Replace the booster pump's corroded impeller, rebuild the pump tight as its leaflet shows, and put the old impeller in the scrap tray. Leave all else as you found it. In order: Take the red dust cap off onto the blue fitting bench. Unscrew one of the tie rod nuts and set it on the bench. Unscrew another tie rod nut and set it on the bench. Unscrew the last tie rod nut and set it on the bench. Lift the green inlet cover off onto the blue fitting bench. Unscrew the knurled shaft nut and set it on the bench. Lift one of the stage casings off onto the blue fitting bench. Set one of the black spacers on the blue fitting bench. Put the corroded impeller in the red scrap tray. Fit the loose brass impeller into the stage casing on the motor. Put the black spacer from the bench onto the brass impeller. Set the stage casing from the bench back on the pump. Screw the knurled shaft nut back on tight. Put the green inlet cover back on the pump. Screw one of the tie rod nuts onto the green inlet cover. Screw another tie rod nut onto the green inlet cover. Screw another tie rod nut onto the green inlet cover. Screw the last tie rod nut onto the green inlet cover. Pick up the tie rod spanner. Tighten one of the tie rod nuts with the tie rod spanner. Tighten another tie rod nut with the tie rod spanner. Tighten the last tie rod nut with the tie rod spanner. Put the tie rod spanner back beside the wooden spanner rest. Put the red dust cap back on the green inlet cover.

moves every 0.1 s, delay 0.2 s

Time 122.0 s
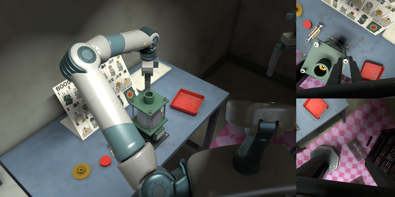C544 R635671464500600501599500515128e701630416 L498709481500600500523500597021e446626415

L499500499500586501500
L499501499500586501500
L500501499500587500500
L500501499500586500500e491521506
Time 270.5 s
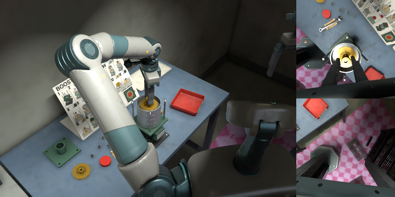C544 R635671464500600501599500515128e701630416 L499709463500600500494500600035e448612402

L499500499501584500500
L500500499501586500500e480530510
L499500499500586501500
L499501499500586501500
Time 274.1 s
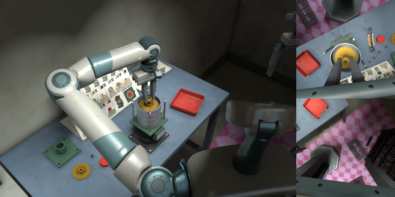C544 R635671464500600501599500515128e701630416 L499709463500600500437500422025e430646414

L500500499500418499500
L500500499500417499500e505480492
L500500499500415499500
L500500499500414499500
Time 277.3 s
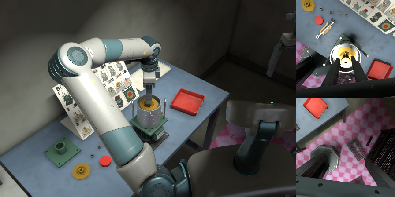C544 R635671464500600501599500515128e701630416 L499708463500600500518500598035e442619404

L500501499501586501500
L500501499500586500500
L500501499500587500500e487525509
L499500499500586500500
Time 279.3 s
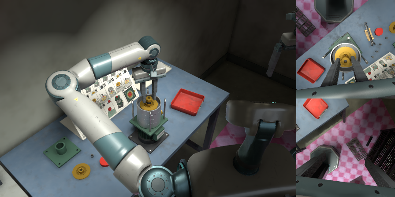C544 R635671464500600501599500515128e701630416 L499709463500600501401500485035e429652416

L500501499500543500465
L499500499500524500500
hold
hold
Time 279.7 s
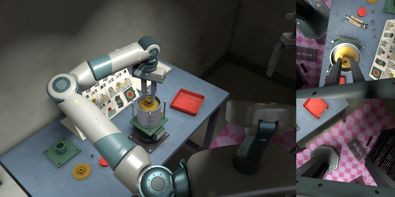C544 R635671464500600501599500515128e701630416 L499708463500600500409500541026e429655417

L499500499500494500500
L499500499500472500500
L499500499500449500500e501488496
L499500499500431500500
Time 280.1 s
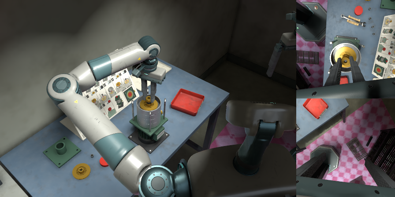C544 R635671464500600501599500515128e701630416 L499708463500600500407500537025e429655417

L500500499500422500500
L500500499500418500500e502482494
L500500499500417499500
L500500499500417499500e503479492
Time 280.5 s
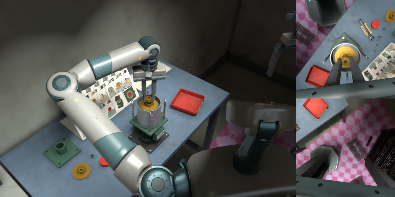C544 R635671464500600501599500515128e701630416 L499708463500600500406500465025e430651415

L500500499500418499500
L500500499500417499500
L500500499500417499500e503482493
L500500499501417499500
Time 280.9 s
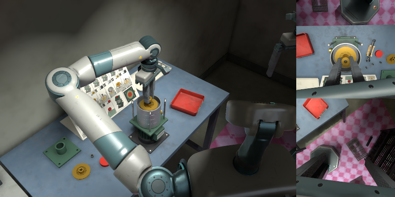C544 R635671464500600501599500515128e701630416 L499708463499600500465500406025e431645413

L500500499501418499500
L500500499501417499500e505480491
L500500499501416499500
L500500499501415499500
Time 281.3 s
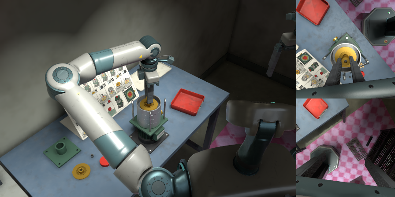C544 R635671464500600501599500515128e701630416 L499708463500600500548500412025e432640412

L500500499501414499500e508477491
L500500499501414500500
L500500499501413500500
L500500499501413500500e512474490
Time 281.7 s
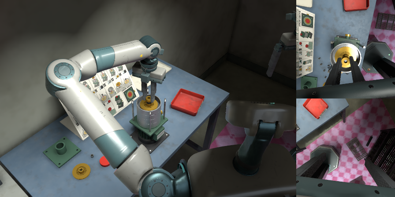C544 R635671464500600501599500515128e701630416 L499708463500600500598500482025e434633409

L500500499501413500500
L500500499501414500500e515471489
L499500499501414500500
L499500499501414500500
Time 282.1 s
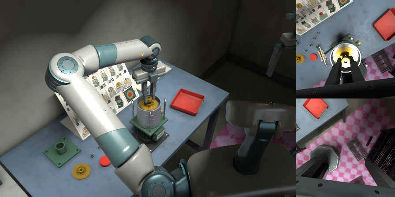C544 R635671464500600501599500515128e701630416 L499708463500600500568500574025e438626406

L499500499501414500500e521470489
L499500499501425500500
L499500499501443500500
L499500499501464500500
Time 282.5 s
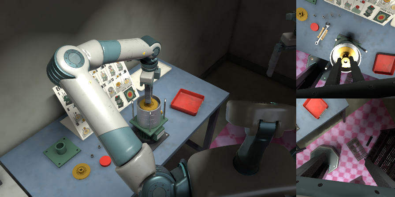C544 R635671464500600501599500515128e701630416 L499708463500600500489500599025e443617403

hold
hold
hold
hold
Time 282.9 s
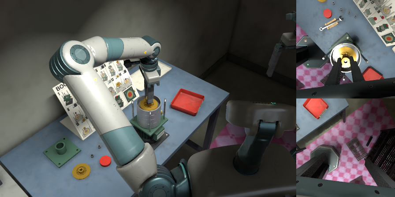C544 R635671464500600501599500515128e701630416 L499708463500600500467500595025e446614402

hold
L499501499500500500510
hold
hold
L500500499
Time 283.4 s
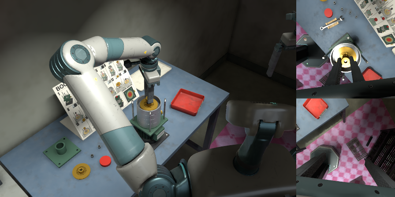C544 R635671464500600501599500515128e701630416 L499708463500600500466500594035e446614402

L500500499501506500500
L501500499501527500500
L500501499501552500500
L500501499500571500500e482524509
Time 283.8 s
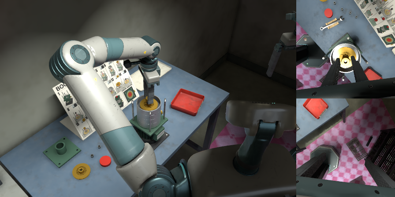C544 R635671464500600501599500515128e701630416 L499708463500600500469500595035e445615402

L499501499500581501500
L499501499500584501500
L500501499500586501500
L500501499500586500500e485527510
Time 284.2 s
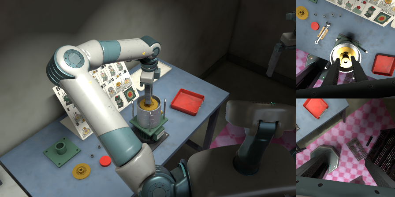C544 R635671464500600501599500515128e701630416 L499708463500600500537500593035e440622405

L500500500500586500500
L499500499500586500500
L499500499500586500500e489524508
L500501499500586500500
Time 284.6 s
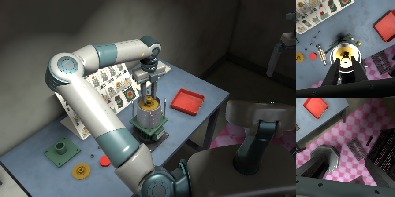C544 R635671464500600501599500515128e701630416 L499708463500600500595500530035e435630408

L500501499500586500500e493521508
L500501499500587500500
L500501499500586500500
L500501499500585500500e494520507
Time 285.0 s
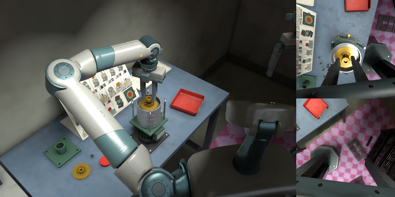C544 R635671464500600501599500515128e701630416 L499708463500600500583500444035e432637410

L500501499500584501500
L500500499501583501500
L500500498500583501500e497517507
L499500499500582500500
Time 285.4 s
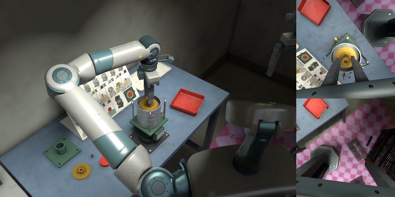C544 R635671464500600501599500515128e701630416 L499708463500600500509500400035e431644413

L499501499500582500500e497516506
L500501499500582500500
L500501499500582501500
L500501499500583501500e500515507
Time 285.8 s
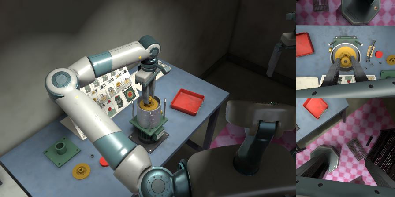C544 R635671464500600501599500515128e701630416 L499708463500600501424501435035e430649414

L500501499500582501500
L500500499500572501500
L500501499500554500465
L500501499500534500500
